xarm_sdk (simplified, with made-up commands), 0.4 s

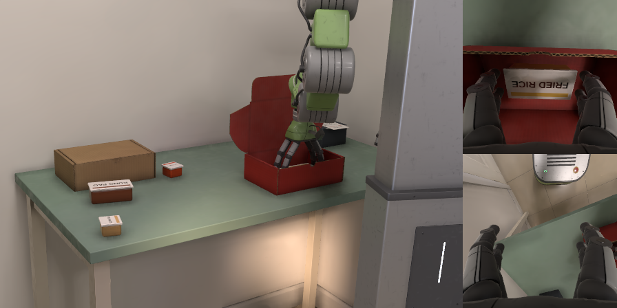R 383 -181 141, 0 0 -100, 0 100 0, 126, tips 18 -74 147, 18 74 147, -18 74 147, -18 -74 147. L 453 113 49, 0 0 -100, -37 93 0, 126, tips 18 73 147, 18 -73 147, -18 -73 147, -18 73 147. Base. Camera -1239 690 634, 93 -20 -30, -20 -98 3
right.set_servo_cartesian([382.9, -180.5, 141.0, 179.8, 0.2, -179.9])
right.set_gripper_position(850)
right.move_thumb(18.0, -74.0, 146.9)
right.move_index(18.4, 73.7, 147.0)
right.move_middle(-18.4, 74.1, 146.7)
right.move_ring(-18.4, -74.0, 146.7)
left.set_servo_cartesian([453.3, 112.9, 48.8, 180.0, -0.1, -158.5])
left.set_gripper_position(850)
left.move_thumb(18.2, 72.8, 147.0)
left.move_index(18.4, -73.1, 147.0)
left.move_middle(-18.4, -73.1, 146.7)
left.move_ring(-18.4, 73.0, 147.0)
base.move(0.0, 0.0, 0.0)

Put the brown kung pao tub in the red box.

right.set_servo_cartesian([382.9, -180.5, 141.1, 179.9, 0.2, -179.9])
right.move_thumb(17.9, -74.1, 146.9)
right.move_index(18.4, 73.6, 146.9)
right.move_middle(-18.4, 73.6, 146.8)
right.move_ring(-18.4, -74.0, 146.8)
left.set_servo_cartesian([453.5, 111.9, 120.1, 179.9, -0.2, -158.5])
left.move_thumb(18.1, 72.8, 147.0)
left.move_index(18.4, -73.0, 147.1)
left.move_middle(-18.4, -73.0, 146.7)
left.move_ring(-18.4, 73.4, 147.1)
base.move(0.1, 0.0, 0.0)
